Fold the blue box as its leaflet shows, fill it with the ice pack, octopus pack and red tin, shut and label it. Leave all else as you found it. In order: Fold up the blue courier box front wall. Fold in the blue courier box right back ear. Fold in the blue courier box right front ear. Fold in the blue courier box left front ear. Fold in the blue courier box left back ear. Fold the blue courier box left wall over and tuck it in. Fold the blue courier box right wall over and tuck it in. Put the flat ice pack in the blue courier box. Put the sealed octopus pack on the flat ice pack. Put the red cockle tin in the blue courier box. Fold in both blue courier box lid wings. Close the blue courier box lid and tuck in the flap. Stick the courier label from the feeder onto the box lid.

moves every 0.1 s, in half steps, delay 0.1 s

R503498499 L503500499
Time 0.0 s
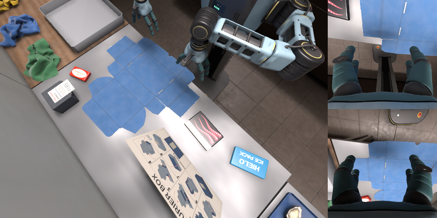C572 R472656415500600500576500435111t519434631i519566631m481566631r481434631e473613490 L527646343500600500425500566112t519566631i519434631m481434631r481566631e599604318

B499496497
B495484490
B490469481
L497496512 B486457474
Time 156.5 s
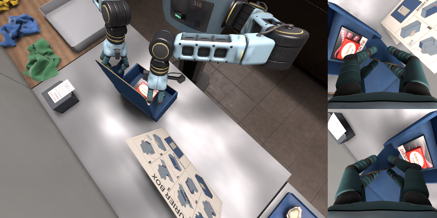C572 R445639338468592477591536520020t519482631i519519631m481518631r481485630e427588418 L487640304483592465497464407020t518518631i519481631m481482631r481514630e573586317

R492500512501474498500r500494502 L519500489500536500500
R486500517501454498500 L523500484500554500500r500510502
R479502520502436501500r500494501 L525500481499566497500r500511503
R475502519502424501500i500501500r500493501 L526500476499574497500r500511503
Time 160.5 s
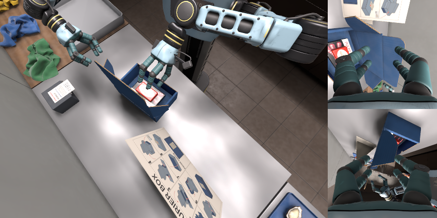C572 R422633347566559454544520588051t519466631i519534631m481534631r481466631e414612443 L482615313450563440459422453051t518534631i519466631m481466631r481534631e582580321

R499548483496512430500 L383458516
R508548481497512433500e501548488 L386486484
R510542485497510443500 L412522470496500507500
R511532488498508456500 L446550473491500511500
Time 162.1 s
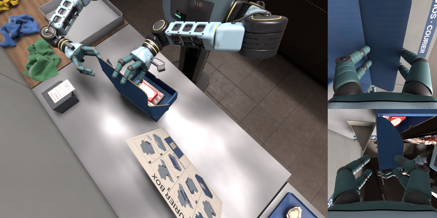C572 R423642343582521447555497584051t519466631i519534631m481534631r481466631e414623440 L462621313437515424491401489054t518536631i519466631m481466631r481537631e559583322

L509510508472500524500t500489499i500514498m500514498r500484498e467512507
L511512509470500523500e459498521
L518520519473500523500t500492499i500508499m500508499r500488498e446482541
L526530529475500519500t500497499i500501500m500500501r500494499e437474554
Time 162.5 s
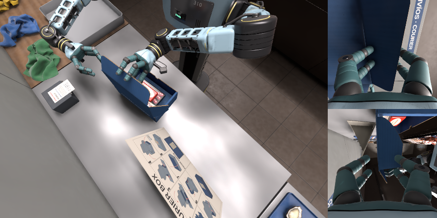C572 R423642343582521447555497583051t519466631i519534631m481534631r481466631e414623440 L464622315436494423504400504039t518531631i519476630m481477630r481531631e554583325

L535544538480500516500t500499500i500497501m500496501r500497500e436484553
L538556540t500501500i500495501m500494501r500499500e438500543
L535566538496498502500i500494501m500495501r500499500e442506540
L531572533503498495500t500501500m500495500r500500499e447514532
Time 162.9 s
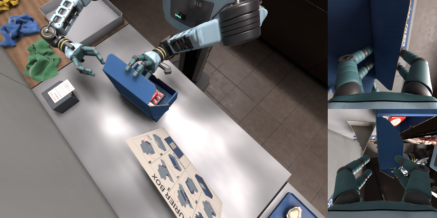C572 R423642343582521447555497584051t519466631i519534631m481534631r481466631e414623439 L469629321437484424511401512045t518534631i519473631m481472631r481534631e545581332

L524576526512498489500i500496500e463518516
L518576517519498482500i500497500m500497500r500499500e480522501
L508572506524498478500t500499500m500498500r500499500
L499566494527498477500
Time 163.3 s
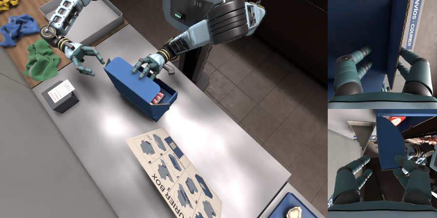C572 R423642343582521447555497583051t519466631i519534631m481534631r481466631e414623440 L472641325436494423504400504051t518536631i519469631m481469631r481537631e541584334

L493554486527498477500t500496500i500501500m500501500r500495500
L491544482525498481500t500494500i500504500m500505500r500492500
L493530486517500485500t500493499i500506499m500506499r500490499
Li500505499r500491499
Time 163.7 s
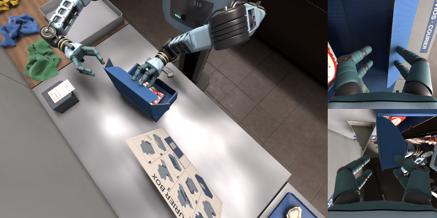C572 R423642343582521447555497583051t519466631i519534631m481534631r481466631e414623440 L470649322437511423493401491046t518534631i519471631m481472631r481535631e543585331

hold
Lt500497500i500501500m500501500r500495500
Li500499500m500499500r500497500
Lt500499501i500498501m500498501r500498500
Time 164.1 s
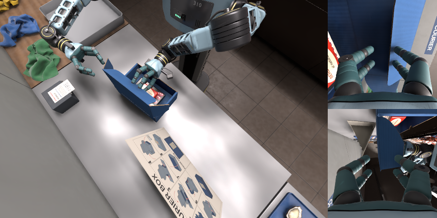C572 R423642343582521447555497583051t519466631i519534631m481534631r481466631e414623440 L470650322437514424491401490041t518531630i519474630m481474630r481532631e543585331

hold
Li500498501m500498501r500499500
Lt500499500
R506498499 Li500499500m500499500
Lt500499500i500499500m500499500
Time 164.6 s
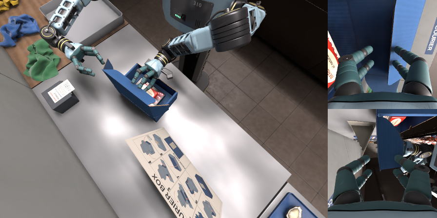C572 R423642343582521447555497583051t519466631i519534631m481534631r481466631e414623440 L470650322437514424491401489044t518532631i519472631m481472631r481532631e543585331

Lr500499500
hold
Lm500499500
hold
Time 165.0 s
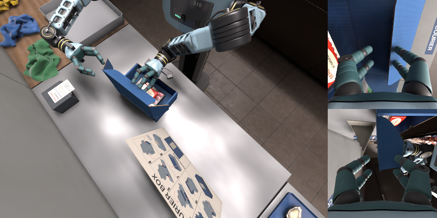C572 R423642343582521447555497583051t519466631i519534631m481534631r481466631e414623440 L470650322437514424491401490045t518533631i519471631m481471631r481533631e543585331

hold
L511476509504500498500t500499500r500499500
L517452518509500494500t500501500m500501500r500499500
L522424524516500487500t500502500i500498500m500498500r500502500e567440501
L522408524523498480500t500505500i500495500m500496500r500505500e587432503
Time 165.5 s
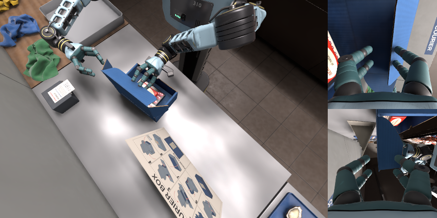C572 R423642343582520447555497584051t519466631i519534631m481534631r481466631e414623440 L471644324438519424488402486046t518533631i519471631m481471631r481533631e548581330

L514398522533498472500m500495500e600434502
L508398513542500466500e604448500
L522408500550500461500t500501500i500497500m500497500
L543418486554502459500t500499500i500496500m500497500r500499500
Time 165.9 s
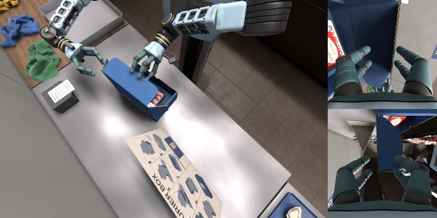C572 R423642343582520447555497584051t519466631i519534631m481534631r481466631e414623440 L474630326445544429471410466055t518537631i519467631m481466631r481537631e564572330

L564426476557502458500t500499500i500497500r500499500
L573432470560504461500
L572452454562512476500
L564476437565518493500
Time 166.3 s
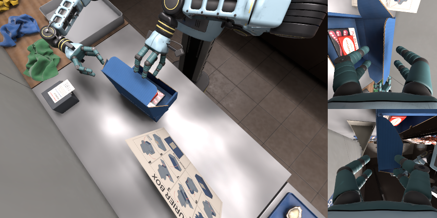C572 R423642343582520447555497583051t519466631i519534631m481534631r481466631e414623440 L484620322456574449454433442056t518537631i519464631m481464631r481536631e581573326

L557498418565524510500
L554508409568526521500
L552510407566526527500
L552512407567524530500
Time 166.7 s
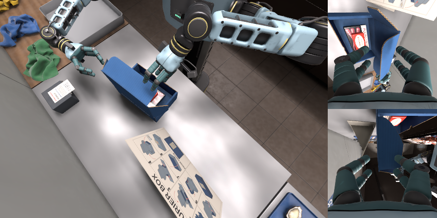C572 R423642343582521447555497583051t519466631i519534631m481534631r481466631e414623440 L492620310445583486449454428056t518537631i519464631m481464631r481536631e597589318

L548516410564524531500
L545522412565526532500
L537532416565526532500
L530542419565526532500
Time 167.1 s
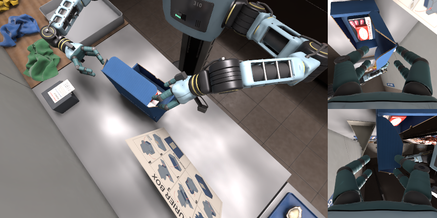C572 R423642343582521447555497583051t519466631i519534631m481534631r481466631e414623440 L498623296434571523444473422056t518537631i519464631m481464631r481536631e603603314

L526550421565526532500
L518558426565526532500
L499570444564524531500
L477580463560522528500
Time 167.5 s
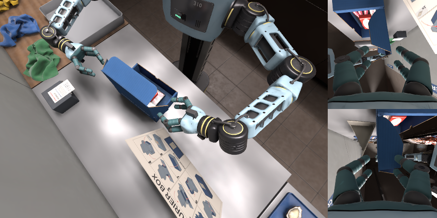C572 R423642343582521447555497583051t519466631i519534631m481534631r481466631e414623440 L501631285430545555435492424056t518537631i519464631m481464631r481536631e593614310

L466576482549518523500
L468562493538514518500
L478540500524508511500
hold
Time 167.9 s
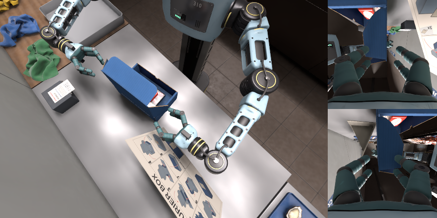C572 R423642343582521447555497583051t519466631i519534631m481534631r481466631e414623440 L496641282432522570429502430056t518537631i519464631m481464631r481536631e575624309

hold
hold
hold
hold
hold
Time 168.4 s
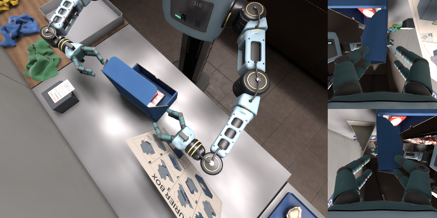C572 R423642343582521447555497583051t519466631i519534631m481534631r481466631e414623440 L495642282432521570429503430056t518537631i519464631m481464631r481536631e573625309

hold
R501498503
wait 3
R522498493 L488498518t500499500i500501500m500501500r500499500
R542498485 L474498535499502502500t500495499i500507499m500507499r500493499
R558500478497494501500 L468500551499508502500t500499500i500501500m500501500r500499500
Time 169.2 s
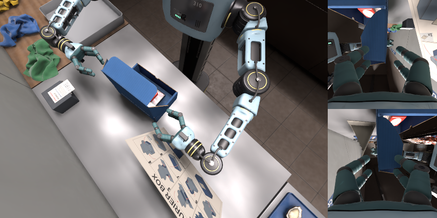C572 R424642342582521447555497584051t519466631i519534631m481534631r481466631e414623440 L494642283432521570429503430056t518536631i519464631m481464631r481536631e574625309

R562500476497486501500 L470500559499514502500t500494499i500509499m500509499r500491499e496494499
R561500473497480501500 L467500560499518502500t500500501i500499501m500498501r500501501e479496503
R559502472496480502500 L467500557498520503500
R553502482493484507500 L473502552494516506500t500502500m500495501
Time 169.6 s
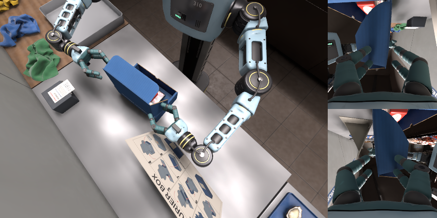C572 R434642338586520453549498587051t519466631i519534631m481535631r481466631e415624435 L489642292437520575424502435047t518532631i519469631m481469631r481531631e573624309

R544504498488490511500m500499500 L486504546490512508500i500498500r500502500
R534506513484494513500m500498500 L503504538485506512500m500496501
R526506522482498517500 L517506533480502516500m500497500
R524510526478500519500m500498500 L522510529476500518500
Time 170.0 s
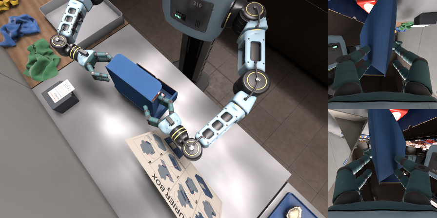C572 R440643338587522457543506590051t519466631i519534631m481535631r481466631e414624436 L487643299441522578420495441051t518534631i519466631m481465631r481534631e576624309

R523514527474500521500m500498500 L524514528474500521500m500499500
R524518528470500523500 L524518528470500523500
R525520531468500527500 L526520529468500527500m500501500
R527522532467500528500 L528522531467500528500
